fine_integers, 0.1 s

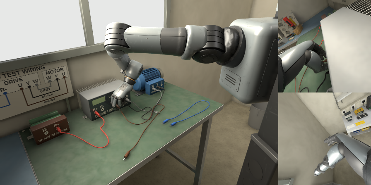R 450 -306 566, 76 52 -39, 42 -85 -32, 96, tips 17 -13 122, 29 106 123, 6 107 125, -18 107 121. L 386 526 51, 10 8 -99, 68 -73 1, 22, tips 17 -28 124, 25 -66 125, 6 -67 125, -13 -41 62. Base. Camera -475 517 566, 88 -11 -46, -14 -99 -3
45049,-30611,56568,-22481,-2845,-13344,9600,1684,-1270,12193,2906,10596,12350,560,10699,12461,-1797,10678,12108,38606,52565,5088,-28778,-11399,-1966,2179,1662,-2801,12373,2523,-6591,12477,560,-6668,12459,-1330,-4144,6240,0,0,0

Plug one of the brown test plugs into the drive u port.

45044,-30616,56566,-22479,-2843,-13345,9600,1682,-1267,12194,2905,10593,12350,560,10697,12462,-1797,10676,12109,37978,52030,4982,-28088,-12798,-2074,1077,1675,-3407,12374,2472,-6077,12475,560,-6214,12453,-1340,-4004,6635,4,0,-1
